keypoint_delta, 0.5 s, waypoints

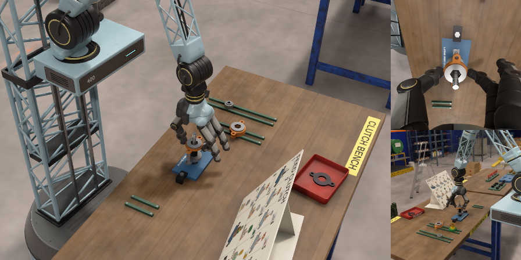R 14 1156 1302, 1 100 -1, 89 -2 -45, 52, tips 0 -40 176, 30 99 175, 0 36 178, -30 95 176. Base. Camera 1256, 1 65 76, 100 -1 0

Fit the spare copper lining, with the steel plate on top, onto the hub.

R500512501514501491488501505t500514497i500500500m500480495r500500500 B500500500
